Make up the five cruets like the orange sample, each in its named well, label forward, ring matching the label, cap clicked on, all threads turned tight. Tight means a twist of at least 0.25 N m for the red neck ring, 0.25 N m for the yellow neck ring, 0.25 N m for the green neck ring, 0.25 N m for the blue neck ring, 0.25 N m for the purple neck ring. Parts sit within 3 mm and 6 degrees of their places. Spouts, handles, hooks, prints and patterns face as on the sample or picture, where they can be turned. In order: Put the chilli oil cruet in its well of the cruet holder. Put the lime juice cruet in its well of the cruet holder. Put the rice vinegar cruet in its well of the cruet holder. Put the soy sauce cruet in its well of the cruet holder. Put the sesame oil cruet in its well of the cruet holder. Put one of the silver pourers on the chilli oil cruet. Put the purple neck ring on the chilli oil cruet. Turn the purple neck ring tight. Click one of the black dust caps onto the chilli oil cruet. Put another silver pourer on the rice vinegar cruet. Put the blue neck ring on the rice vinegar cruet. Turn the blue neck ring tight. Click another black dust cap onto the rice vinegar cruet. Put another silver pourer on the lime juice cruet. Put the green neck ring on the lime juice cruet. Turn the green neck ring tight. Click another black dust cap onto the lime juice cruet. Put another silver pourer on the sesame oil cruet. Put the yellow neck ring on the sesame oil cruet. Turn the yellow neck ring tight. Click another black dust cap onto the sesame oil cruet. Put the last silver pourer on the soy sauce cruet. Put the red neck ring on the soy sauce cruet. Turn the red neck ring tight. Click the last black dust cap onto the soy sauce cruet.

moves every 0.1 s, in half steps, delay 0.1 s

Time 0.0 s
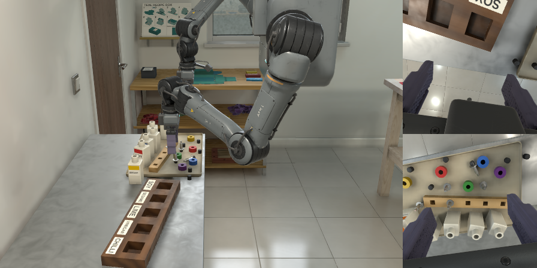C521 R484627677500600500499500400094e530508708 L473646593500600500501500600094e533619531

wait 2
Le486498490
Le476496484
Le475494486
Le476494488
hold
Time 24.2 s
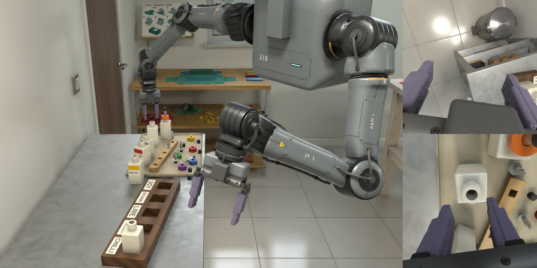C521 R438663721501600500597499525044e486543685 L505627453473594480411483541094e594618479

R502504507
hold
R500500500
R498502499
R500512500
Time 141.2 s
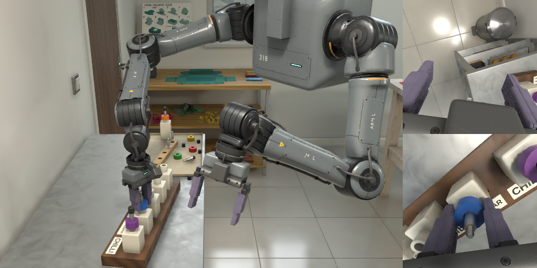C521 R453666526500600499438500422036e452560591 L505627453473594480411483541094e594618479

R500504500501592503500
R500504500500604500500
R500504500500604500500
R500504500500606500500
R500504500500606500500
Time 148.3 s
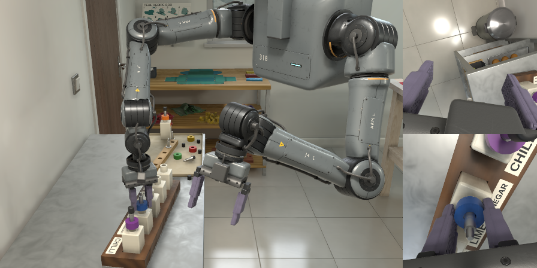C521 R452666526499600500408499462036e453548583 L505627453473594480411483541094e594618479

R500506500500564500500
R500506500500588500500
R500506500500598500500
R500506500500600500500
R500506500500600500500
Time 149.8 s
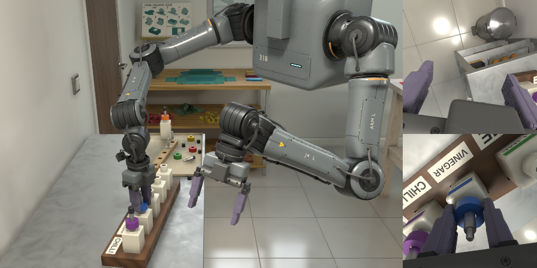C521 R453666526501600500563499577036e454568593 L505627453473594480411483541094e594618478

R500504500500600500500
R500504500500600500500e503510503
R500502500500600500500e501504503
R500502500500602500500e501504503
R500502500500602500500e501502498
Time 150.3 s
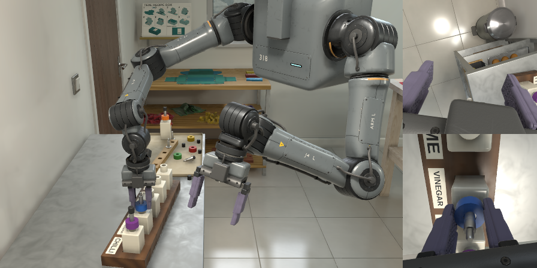C521 R453666526500600500600499493036e455572595 L505627453473594480411483541094e594618478

R500502500500600500500e502504501
R500502500500596500500e500500500
R500502500500584500500
R500502500500568500512
R500502500500540500500
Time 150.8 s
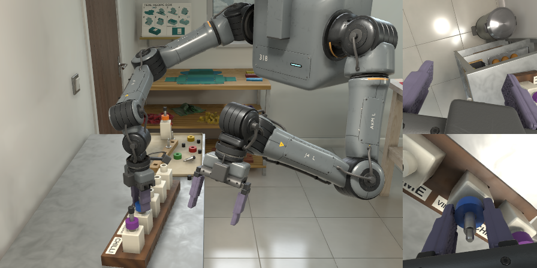C521 R453667526500600499558500419036e455572595 L505627453473594480411483541094e594618479

hold
hold
R500500500500496500500
R500498500500484500500
R500498500500464500500
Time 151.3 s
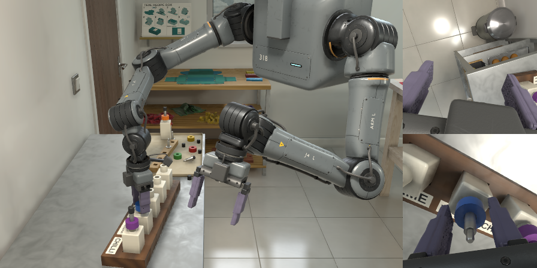C521 R452667527500600499551500414048e456574596 L505627453473594480411483541094e594618479

R500500500500434500500e494482494
R500500500500410500500
R501498498500400500500
R500500500500398500500
R500500500500396500500e493472489
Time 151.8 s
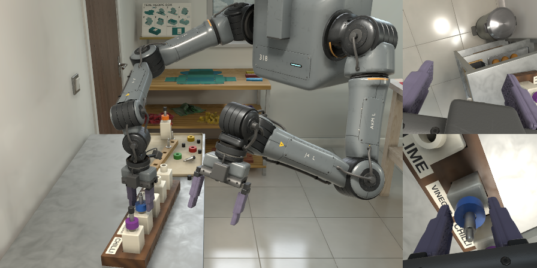C521 R453667526500600500596500472048e454569594 L505627453473594480411483541094e594618479

R500500500500396500500
R500498500500398500500
R502500501500398500500
R500500500500398500500e496472486
R500500500500396500500
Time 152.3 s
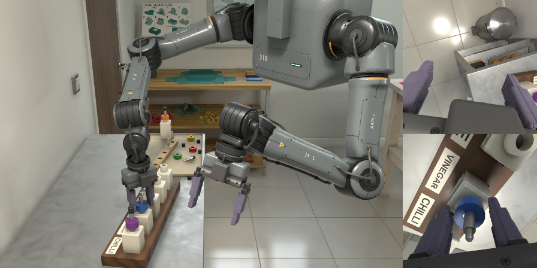C521 R453667527500600500576500565048e453563591 L505627453473594480411483541094e594618479

R500500500500396500500
R500500500500398500500
R500500500500398500500e500468481
R500500500500398500500
R500500500500398500500
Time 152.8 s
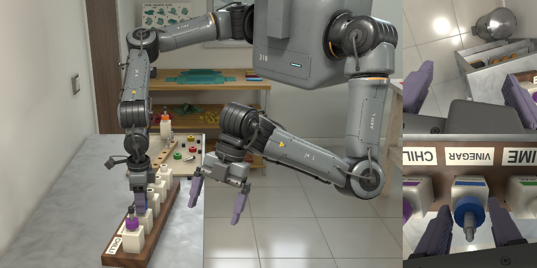C521 R453667526500600500486500599048e452555587 L505627453473594480411483541094e594617479

R500500500500398500500
R500498500500396500500
R500500500500396500500e502486488
R500500500500398500500e499500502
R500500500500398500500e499506504
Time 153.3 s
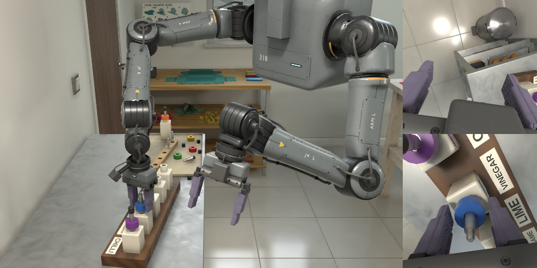C521 R453667526500600501409499542048e453548582 L505627453473594480411483541094e594618479

R498500499500398500500
R500500500500400500500e499500502
R500498500500412500500
R499500502500430500500e498504506
R499500497500460500500
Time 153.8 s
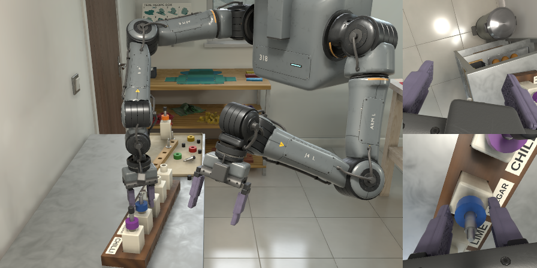C521 R453666527499600500411499455048e453548583 L505627453473594480411483541094e594618478

R500502500501488498500
hold
R500500500500500500460
R500500500500500500460
R500500500500500500460
hold
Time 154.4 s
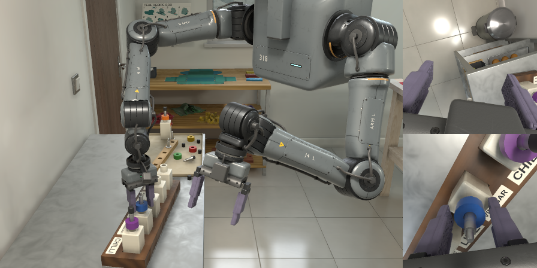C521 R452667526500600500417500445048e453549583 L505627453473594480411483541094e594618478

hold
R500500500500500500463
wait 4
R500502500500516500500
R500504500500538500500
R500506500500566500500
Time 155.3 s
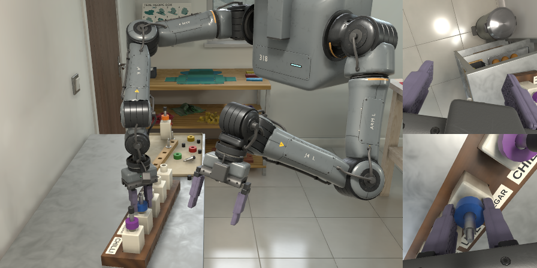C521 R452667526500600500414500449036e453549583 L505627453473594480411483541094e594618478

R500506500500592500500
R500506500500602500500
R502506501500604500500
R500504500500606500500
R501504503500608500500
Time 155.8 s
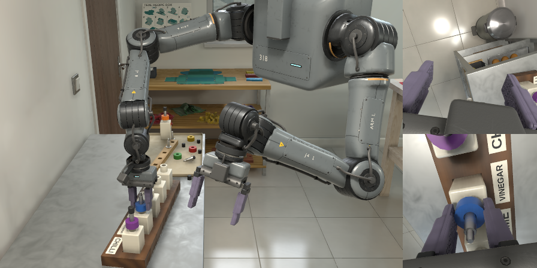C521 R452667526500600500404500527037e452556587 L505627453473594480411483541094e594618478

R501504503500608500500
R501504503500608500500
R500504500500610500500
R500502500500608500500
R502502501500608500500e506524508
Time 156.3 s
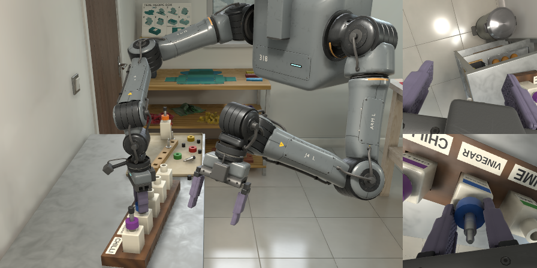C521 R452667526500600500470500596036e453565592 L505627453473594480411483541094e594618478

R500502500500610500500
R500502500500608500500
R500502500500606500500
R500502500500606500500
R500502500500606500500e504510501
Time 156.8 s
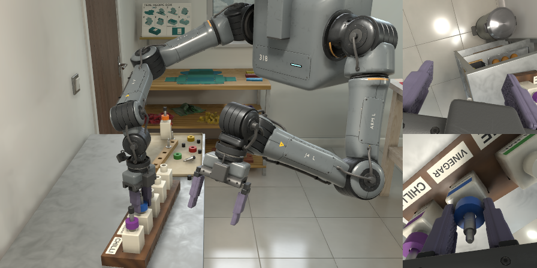C521 R453667526500600500565500576036e455571594 L505627453473594480411483541094e594618478

R500502500501608498500e501500498
R500500500501606498500e499498497
R499500502500608500500e498498499
R500500500500608500500
R500500500500606500500e502504501
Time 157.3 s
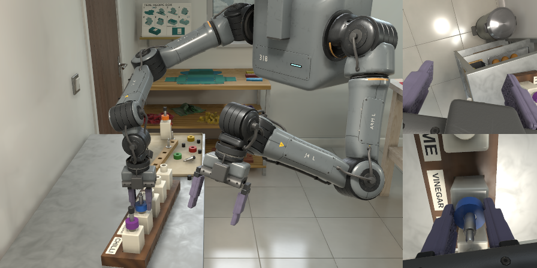C521 R453667527500600500599500488037e455572595 L505627453473594480411483541094e594618478

R500500500500604500500
R501500498500592500500e500498500
R500500500501574498500
R500500500500544500500
R502500501500516500500
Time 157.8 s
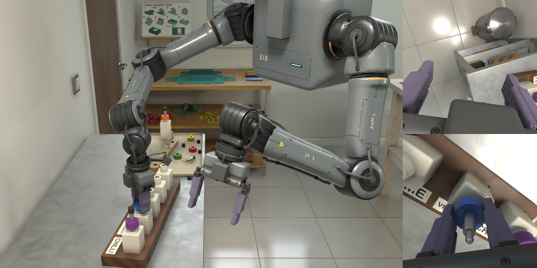C521 R452667526500600500555500417037e456573595 L505627453473594480411483541094e594618479

hold
hold
R500500500498518499500
R500500500498532499500
R500500500500528500500e500500500
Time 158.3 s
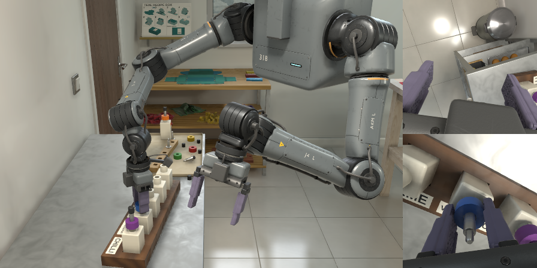C521 R452667526500600499545500411036e456574595 L505627453473594480411483541094e594618479

R500500500500518500500
hold
hold
R500500500500506500516
hold
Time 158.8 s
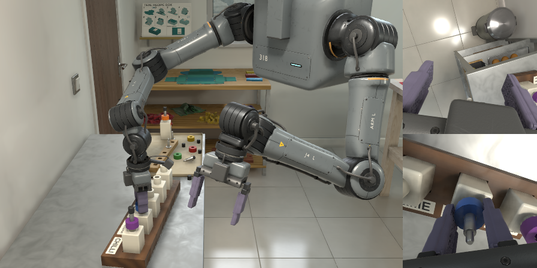C521 R453667527500600499533500406035e456574596 L505627453473594480411483541094e594618479

hold
hold
hold
hold
hold
hold
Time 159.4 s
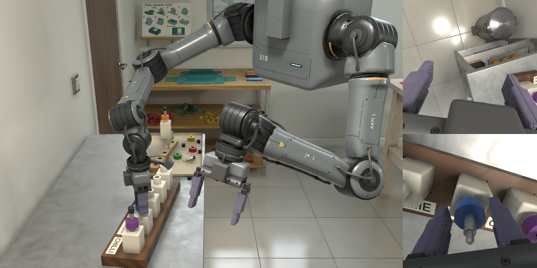C521 R453667527500600499531500405051e456574596 L505627453473594480411483541094e594618479

R500480500500496500500
R500456500500492500500e485468502
R497434497500488500500e476436497
R499424504500484500500e473420498
R506434523501482498500e477430520
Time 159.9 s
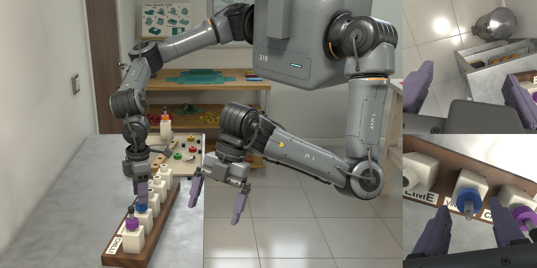C521 R452656526499600499538499407051e453567596 L505627452473594480411483541094e594618478

R516458545501482498484e482450538
R524482570500480500500e485470560
R529500589500476500500
R531512597501474498500
R531516597501472498500
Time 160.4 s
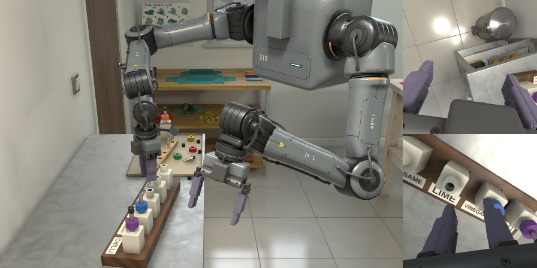C521 R458649544500600499556499417035e448555610 L505627453473594480411483541094e594618479

R531516595500472500500
R531516597502472501500
R531518597502472501500
R531518595500470500500
R531518595500470500500e527490588
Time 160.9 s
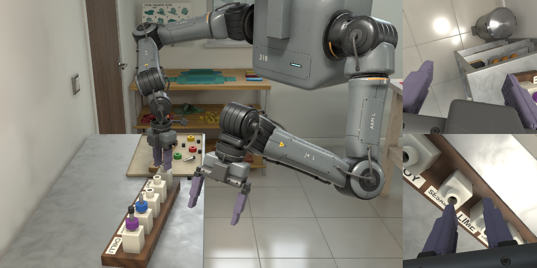C521 R467654571500600500577500436035e451555634 L505627452473594480411483541094e594618479

R529516597500472500500
R529516595501472498500
R531518595501470498500
R531522595500470500500
R531526595500472500500
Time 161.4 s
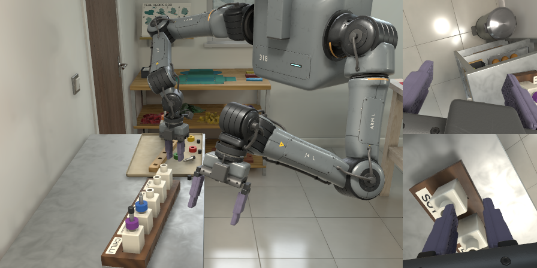C521 R475658598500600500592499460035e462553659 L505627452473594480411483541094e594618479

R529534590500474500500
R528542586500474500500
R526554579500474500500
R522566572500474500500
R517578553500476500500
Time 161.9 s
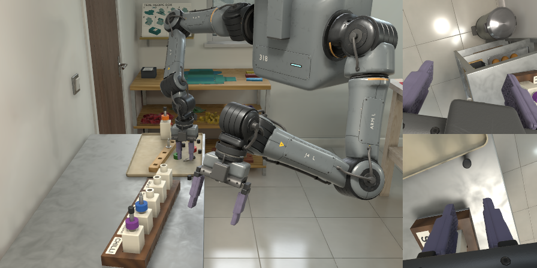C521 R483671622501600500599499484035e476549677 L505627453473594480411483541094e594618478

R512580535500480500500
R507566519500486500500
R502548507497492501500
R499524502499496502500
R500506500500498500500
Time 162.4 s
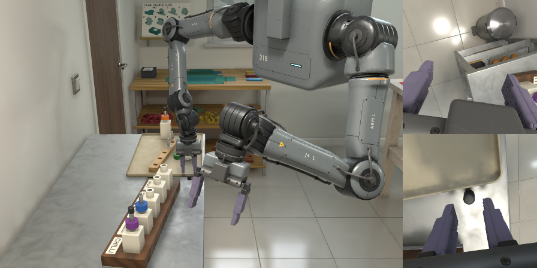C521 R485688629500600500600500498035e474556673 L505627452473594480411483541094e594618478

hold
hold
R500512500
R501526498
R501534498
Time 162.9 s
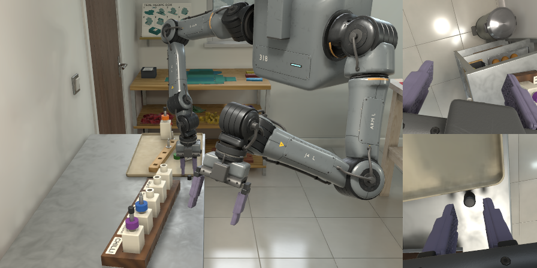C521 R485691629500600500600500499035e473557672 L505627453473594480411483541094e594618478

R501534498
R500522500
hold
hold
R500498500500500500465
hold
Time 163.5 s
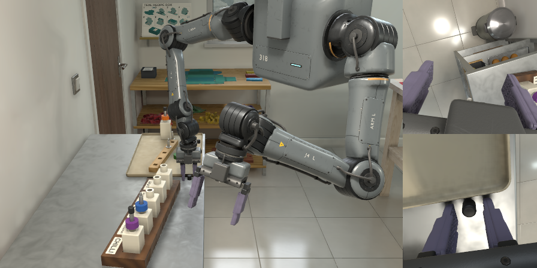C521 R485696629501600500600499499035e471562669 L505627453473594480411483541094e594618478

R500500500
hold
hold
hold
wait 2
R500484500
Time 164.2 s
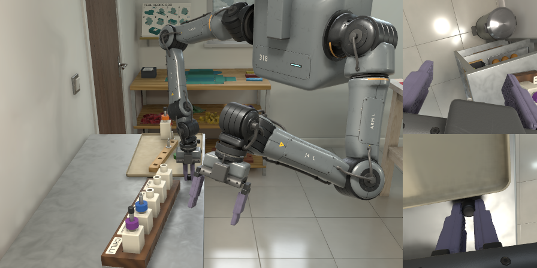C521 R485696629501600500600499499016e471562669 L505627453473594480411483541094e594618478

R498464499
R495442494500496500500
R496424486500492500500
R492420472500492500500
R486422458500490500500
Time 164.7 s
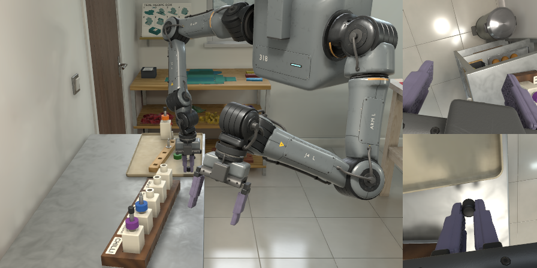C521 R484684627500600500600500502016e475554675 L505627453473594480411483541094e594618478

R481430440500488500500
R477438426502488501500
R474448416502488501500
R473458412501488498500e444514437
R472468408501486498500
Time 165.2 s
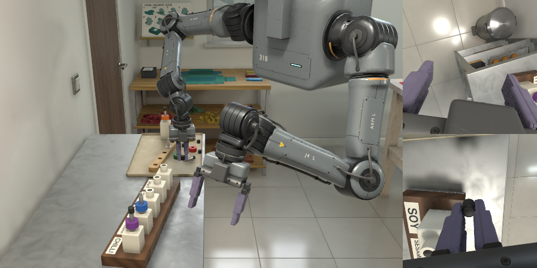C521 R479665610500600500599500513016e471552671 L505627453473594480411483541094e594618478

R469474405500486500500
R471478403500488500500
R471482403500486500500
R471482405500486500500
R471482405500486500500
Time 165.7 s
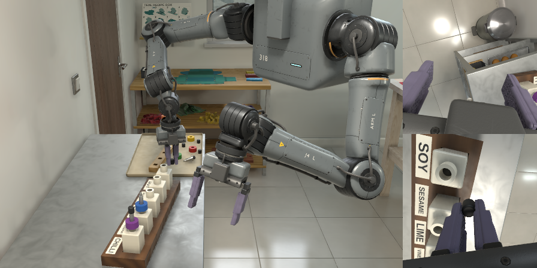C521 R471658584501600500597499526016e456556648 L505627453473594480411483541094e594618478

R471482405500486500500
R469482403499488502500e476494409
R471482403499488502500
R471482405500488500500
R471482405501488498500e490474409
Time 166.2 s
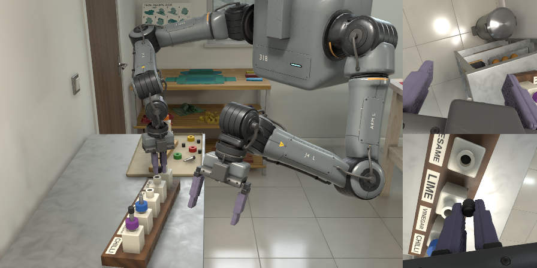C521 R463653557500600500593500538016e449556623 L505627452473594480411483541094e594618478

R471482405500488500500e495470406
R470484407499488502500e503484415
R474492415500490500500e509492423
R481500433500494500500
R486508456
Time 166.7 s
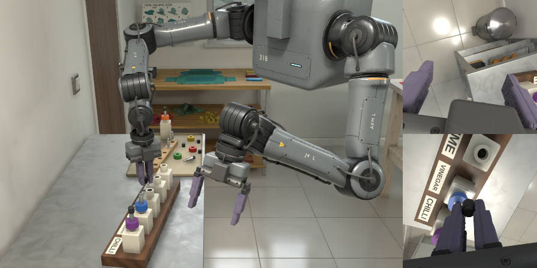C521 R455649531501600501588499548016e449552598 L505627453473594480411483541094e594618478

R493508481
R497502495497498501500
R500500500
R501500503500500500500
R500502500
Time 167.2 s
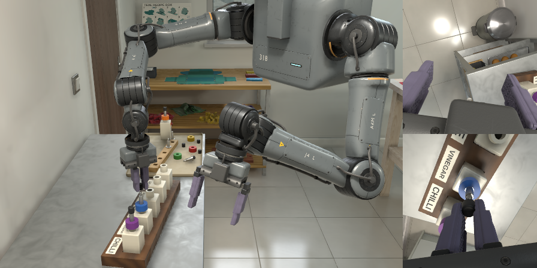C521 R453650525500600500587500549016e450552592 L505627453473594480411483541094e594618479

R500508500
R500514500
R500518500
R500520500
R500520500
